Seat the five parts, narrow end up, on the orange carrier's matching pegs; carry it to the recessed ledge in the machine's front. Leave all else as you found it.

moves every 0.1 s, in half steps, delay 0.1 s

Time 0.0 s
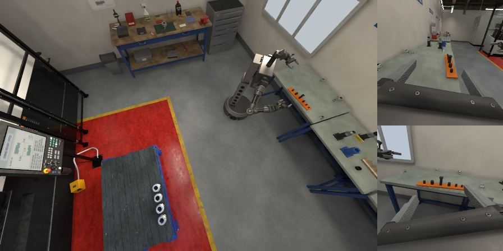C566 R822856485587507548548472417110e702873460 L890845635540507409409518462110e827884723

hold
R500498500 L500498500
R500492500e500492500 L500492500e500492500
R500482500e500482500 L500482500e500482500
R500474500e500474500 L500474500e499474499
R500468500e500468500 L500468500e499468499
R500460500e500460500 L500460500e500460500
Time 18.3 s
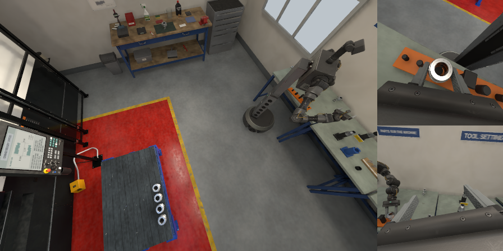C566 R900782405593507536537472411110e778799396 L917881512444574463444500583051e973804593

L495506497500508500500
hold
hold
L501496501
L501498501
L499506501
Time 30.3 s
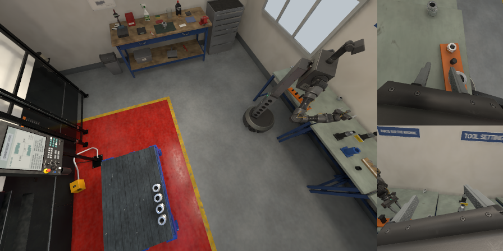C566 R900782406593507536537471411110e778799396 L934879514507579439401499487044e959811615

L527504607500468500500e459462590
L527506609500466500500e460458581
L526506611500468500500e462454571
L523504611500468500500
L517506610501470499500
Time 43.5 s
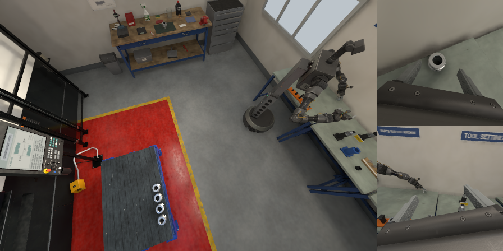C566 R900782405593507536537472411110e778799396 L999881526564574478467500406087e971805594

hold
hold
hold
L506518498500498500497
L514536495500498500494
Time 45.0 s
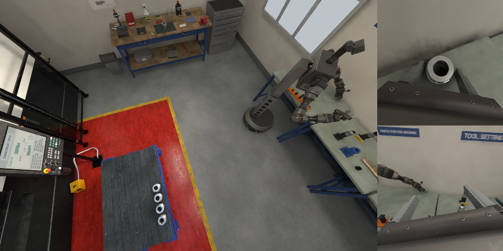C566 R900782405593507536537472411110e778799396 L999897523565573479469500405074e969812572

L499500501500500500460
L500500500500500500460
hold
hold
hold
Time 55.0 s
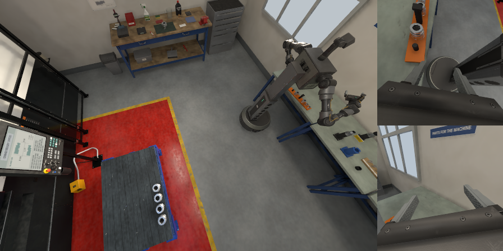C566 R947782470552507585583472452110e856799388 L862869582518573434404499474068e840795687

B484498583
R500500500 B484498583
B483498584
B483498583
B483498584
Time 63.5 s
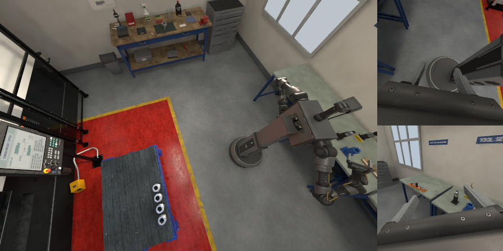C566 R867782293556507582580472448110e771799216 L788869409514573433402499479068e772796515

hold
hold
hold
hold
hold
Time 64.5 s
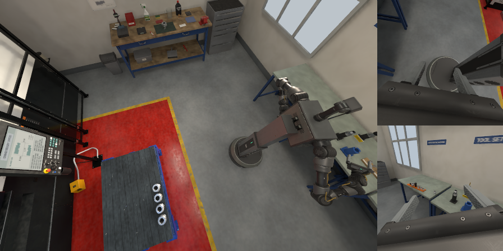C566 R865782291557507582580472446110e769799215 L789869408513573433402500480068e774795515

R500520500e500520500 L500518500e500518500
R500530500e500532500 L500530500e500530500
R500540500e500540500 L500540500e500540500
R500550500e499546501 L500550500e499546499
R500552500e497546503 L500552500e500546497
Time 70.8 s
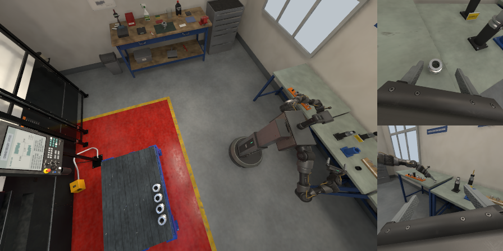C566 R865827291557507582580472446110e769844216 L952883447575563480475500403077e840829479

L518528503499500499492
L524540503
L525542504500498500488
L521536503
L516528500501500499497
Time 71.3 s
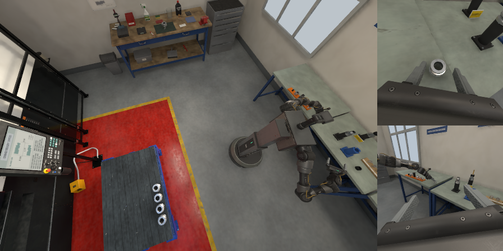C566 R866827291557507582580472446110e769844216 L956891448575563480475499403065e844832471

L513524499
L510520496
L507510499
L503502500
hold
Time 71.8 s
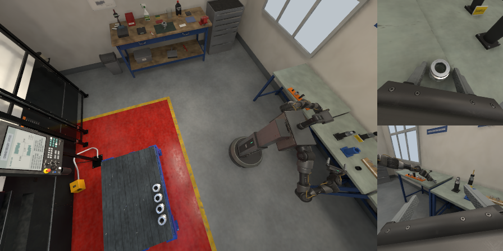C566 R866827291557507582580472446110e769844216 L960897447575563480475500403062e847833462

L500500500500500500460
L500500500500500500460
L499500499500500500460
L500500500500500500460
L500500500500500500490
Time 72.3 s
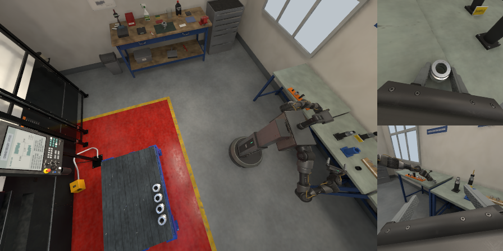C566 R866827291557507582580472446110e769844216 L960897447576563481475500403045e847833462

L500500500500500500490
L500500500500500500490
hold
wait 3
L499478501
L499454501
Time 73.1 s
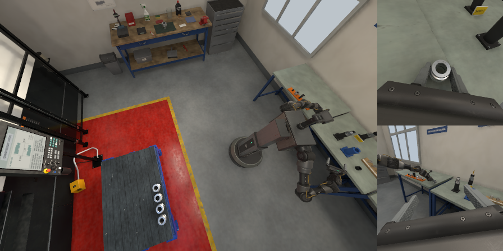C566 R865827291557507582580472446110e769844216 L959897447575563481475500403045e847833464

L500426503499500501500
L497412505
L490406516500500500500
L483414529
L473428554500494500500
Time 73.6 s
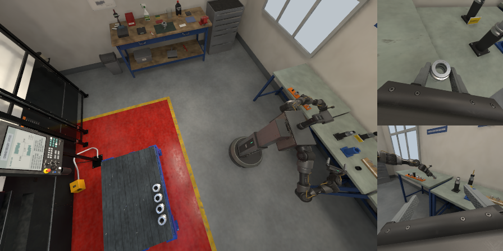C566 R866827291557507582580472446110e769844216 L959879449575563481475500403045e846825473

L461444577500490500500
L452468591499490499500
L449484596499490499500
L446496599500488500500
L446498599500488500500
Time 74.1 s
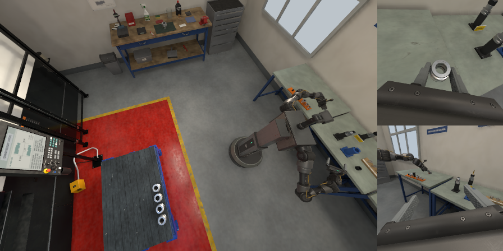C566 R865827291557507582580472447110e769844216 L948867469576563487483500401045e834819491

L447498600500490500500
L446498599500490500500
L446498599500490500500
L447496597500490500500
L447496597500490500500
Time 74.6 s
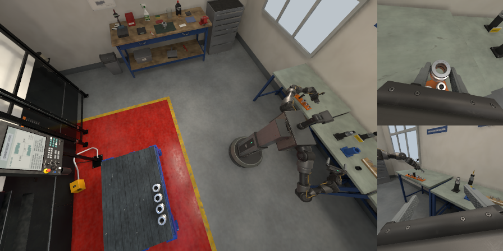C566 R866827291557507582580472447110e769844216 L934867496577563495493500400045e818818506

L446496599500488500500
L446498599500488500500
L446498599501490499500
L446498599501490499500
L446500599500488500500
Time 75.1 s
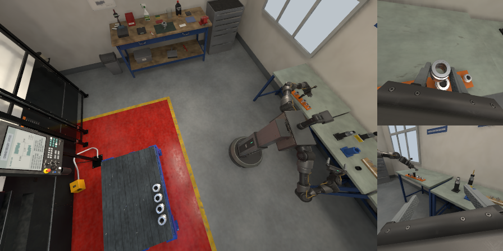C566 R866827291557507582580472447110e769844216 L919866523577563502503500400045e804815515

L447504597500488500500
L446512596500488500500
L449526590500490500500
L452542588500490500500
L460554573501492499500
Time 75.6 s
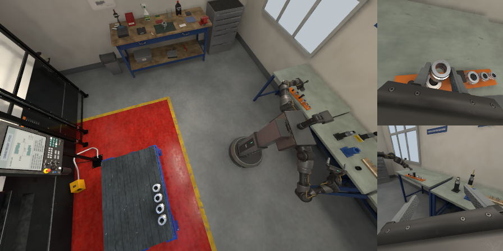C566 R865827291557507582580472447110e769844216 L905870549577563510513500401045e795814518

L465560560501494499500
L475548541500496500500
L483534526500496500500
L492514512
L499504501
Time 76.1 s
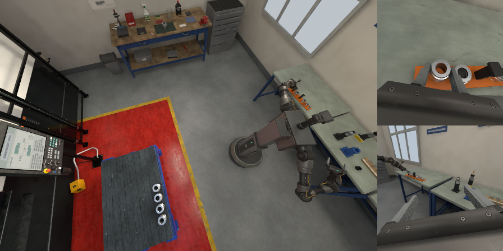C566 R866827291557507582580472447110e769844216 L897883564576563514518500402045e796820517

hold
hold
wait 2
L497496500
hold
L500496500
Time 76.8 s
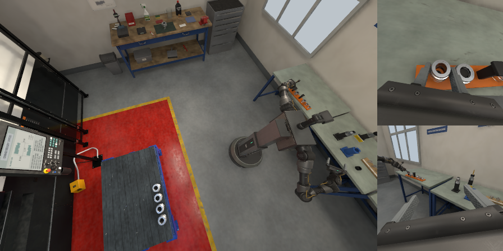C566 R866827291557507582580472447110e769844216 L897884564576563514519500402045e796820517

hold
hold
L499498499
L499502499
L499512501
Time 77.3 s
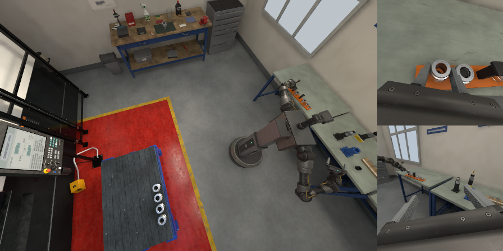C566 R866827291557507582580472446110e769844216 L897884564576563514519500402045e796820517

L499524501
L499532501
L500532500
L499530499
L499522499501500501514
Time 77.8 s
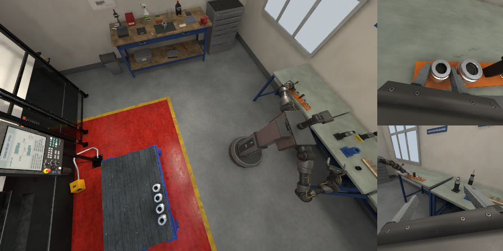C566 R866827291557507582580472446110e769844216 L897891564576563514518500402045e799824515

L499510499501500501511
L499500499500500500500
hold
hold
hold
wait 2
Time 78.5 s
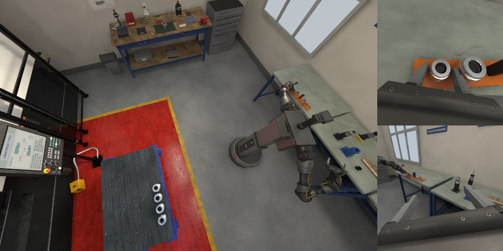C566 R865827291557507582580472446110e769844216 L897893564576563514518500402056e800826514

R491510481501506504500 L500480500
R484520461499514508500 L500460500
R473532439501520513500 L498442491502500496500
R468538424500526516500 L496440477503498492500
R464546414499528517500 L494458457505494482500
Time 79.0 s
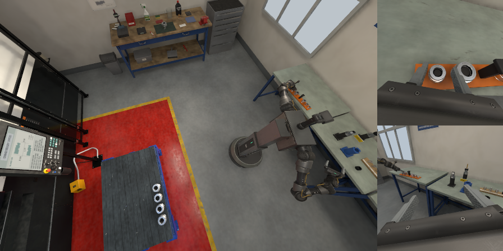C566 R861833281566511574575478437110e759846217 L897884563577562515519501402056e796821517

R463548413499530520500 L497478442509492474497
R463548410499532520500 L494490430509490468500
R463548410499532520500 L493492426508490466500
R462550408500530518500 L493492426508490466500
R462550408500530518500 L492492427509490468497
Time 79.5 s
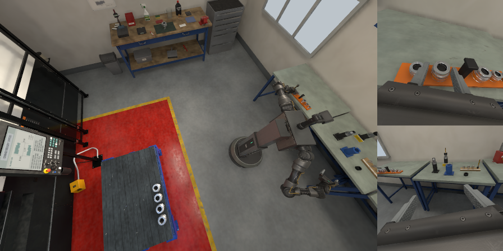C566 R851845257581525553557489419110e737848224 L895879546588539526527502404053e780819521

R460550407499532520500 L490494426511490467500
R460548407499532520500 L490494429511490467500e511550485
R460550407499532520500 L490496434509492471500e515556481
R459552405500532521500 L494494442509492474500
R458550407502532520500e480508520 L496496456506494479500
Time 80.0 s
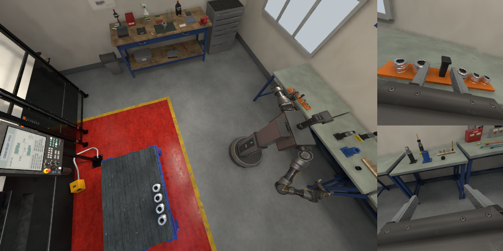C566 R840859232587540528532497405110e723846230 L892877527593511536536501407050e780829518

R457548410500530518500e487514519 L498498470505496485497
R460546415499528517500 L498500486503496492497
R466540426499526517500
R474530443499520514500 L500500500
R483520462499514508500
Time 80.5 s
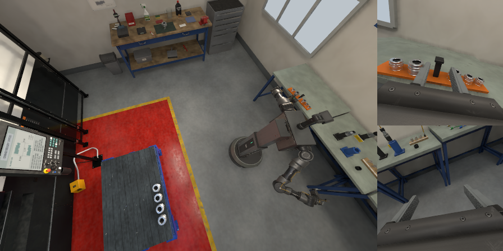C566 R829871209584554506507501400110e718846234 L891876522592502539539500408047e782838515

R491510481
hold
hold
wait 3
L500502500
hold
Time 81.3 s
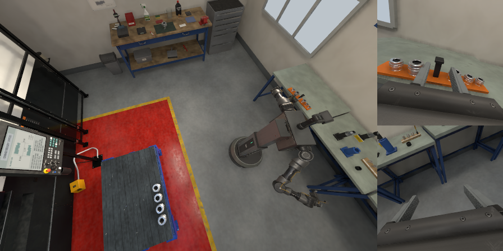C566 R827873206583556503503500400110e717845234 L891876522592502539539500408047e782838515

hold
hold
L515512505
L531524510
L540530515
L544530517
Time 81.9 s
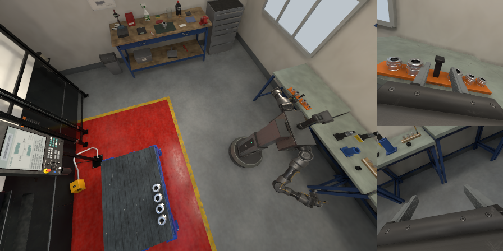C566 R827873206583556503503500400110e717845234 L895879523592502539539500408047e784840513

L540522515500502500500
L536514514500502500496
L533506513
L533502513500500503493
L532500515
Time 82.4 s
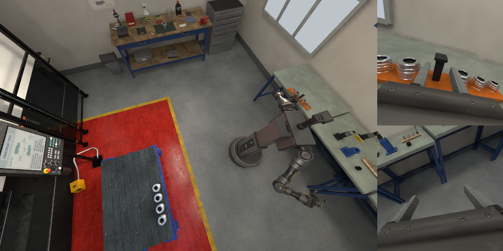C566 R827873206583556503503500400110e717845234 L905884527592501538538500408043e791846508

L526500514500498500500
L517500507
hold
hold
L497500500500500500460
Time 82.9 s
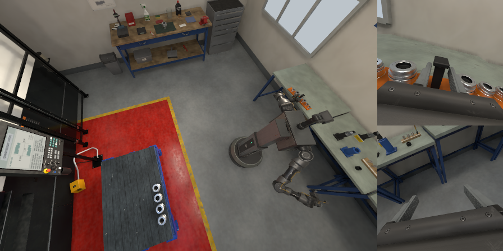C566 R827873206583556503503500400110e717845234 L911884529592502539539500408040e796847505

hold
L500500500
hold
hold
hold
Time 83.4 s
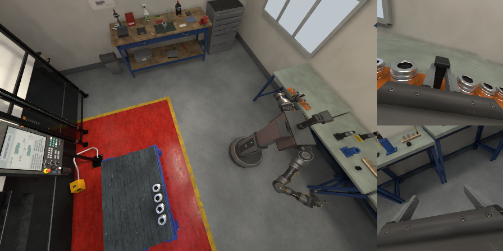C566 R827872206583556503503500400110e717845234 L911884530592502539539500408022e795847506

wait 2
L502476496
L502452496
L502424496
R495502494500500500500 L499398501
L494382502
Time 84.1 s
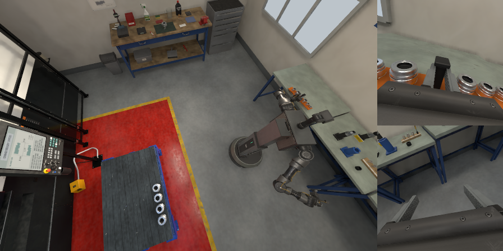C566 R828872207583556502503500400110e717845234 L911878529592506539539500408022e793843509

L488388505
R497502497 L482398510
L476402516
L463394522
L449386527
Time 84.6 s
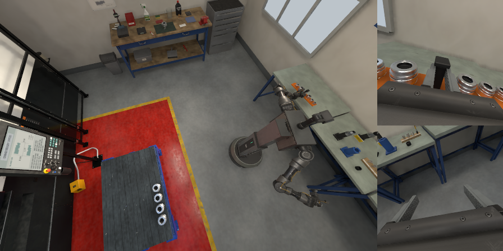C566 R828872207583556502503500400110e717845233 L907857532592505539539500408022e786828517

L437388532
L431390537
L430394538
L432398538
L430396538
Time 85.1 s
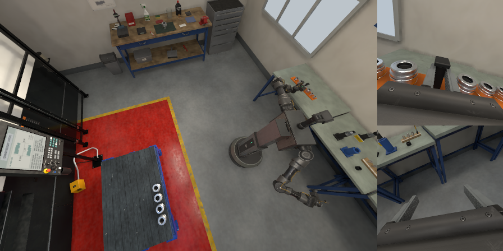C566 R828872207583556502503500400110e717845233 L889835541592505538539499408022e770805524

L428396537e435410493
L424398538e434418486
L424402541e437424481
L421406543e441424475
L421406543e445428471
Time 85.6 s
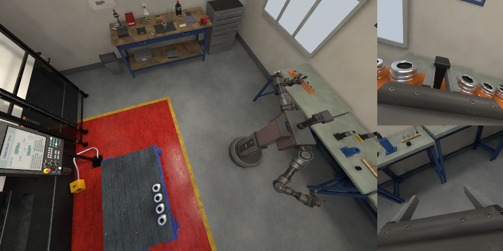C566 R828872206583556502503500400110e717845234 L870815552592505538538499408022e753781521

L418408543
L415412543
L412414543
L412416546506496495500
L412418546
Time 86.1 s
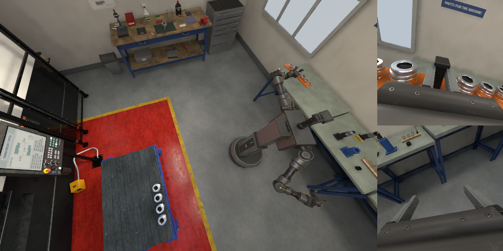C566 R828872206583556502503500400110e717845234 L848798564593505538538498407022e738764513

L412420546
L409420545
L408422547
L408426547
L408428547
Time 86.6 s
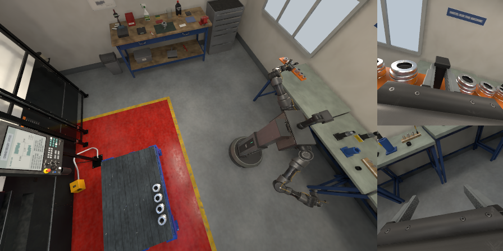C566 R828872207583556502503500400110e717845234 L825784577593506538538498407022e726757505

L412430543
L421436538
L442446525
L461456516
L480466504506496495500
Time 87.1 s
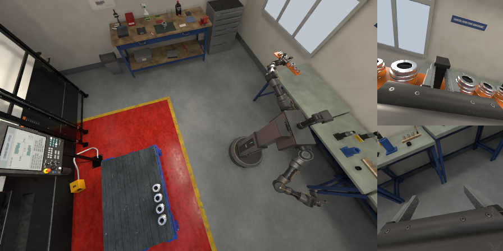C566 R827872207583556502503500400110e717845234 L806775588592505538538499408022e719759502

hold
hold
hold
L496482493
L495482491
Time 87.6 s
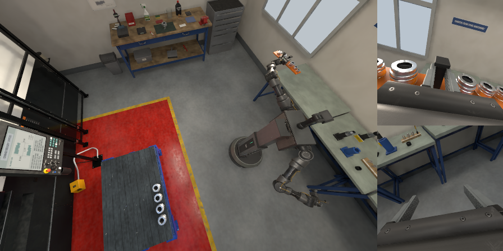C566 R828872207583556502503500400110e717845234 L805773589592504540540499408022e718759501

L495480488
L495476486504500496500
L497476487
L498480489503500495500
L498484491503500495500
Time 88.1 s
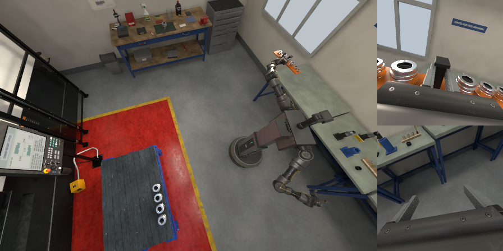C566 R828872207583556502503500400110e717845234 L804771588592503540540500408022e718758500

hold
hold
B500500501
B500500505
B500500512
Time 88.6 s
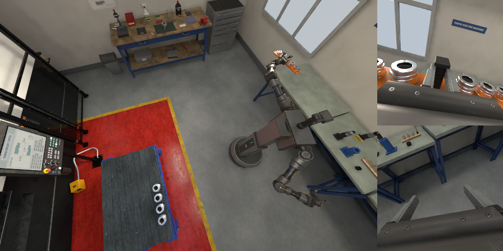C566 R828872207583556502503500400110e717845234 L804772589592503540540499408022e717759501

B500500519
B500500525
R499504496 L493486493 B500500530
B500500537
R500504494 L496484490 B500500542
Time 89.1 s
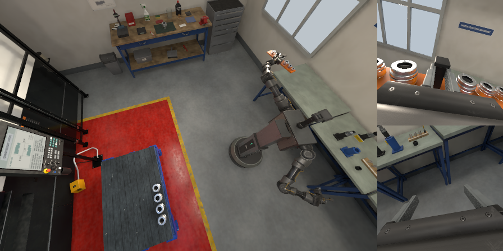C566 R842872215582556510512500401110e727845231 L783772593588503548548499412022e707759498

B500500548
B500500553
L496484493 B500500557
R502504496 L498484491 B500500562
B500500566
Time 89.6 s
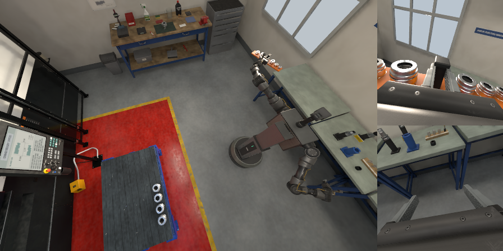C566 R870872236579556526531500405110e753845230 L737772595576503564564499424022e682759487

L501484489 B500500570
B500500573
L501484489 B500500576
B500500579
L502484490 B500500582
